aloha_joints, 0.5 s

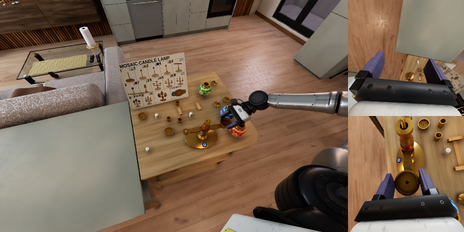R joints 75 105 -111 113 136 -43 85, 290 -471 170, 30 64 -71, 91 -41 0, 57. L joints 116 64 -96 119 108 -99 124, 420 310 445, 0 0 -100, 93 -36 0, 94. Torso joints 395. Base. Camera 212 -46 750, 40 -36 -84, -66 -75 0
[2.026, 1.115, -1.681, 2.068, 1.890, -1.736, 2.170, 1.00, 1.315, 1.832, -1.941, 1.976, 2.381, -0.742, 1.492, 0.61, 0.395, 0.000, 0.000, 0.000]

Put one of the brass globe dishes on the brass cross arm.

[2.026, 1.115, -1.681, 2.068, 1.890, -1.735, 2.170, 1.00, 1.314, 1.810, -1.972, 1.956, 2.405, -0.720, 1.455, 0.50, 0.395, 0.000, 0.000, 0.000]
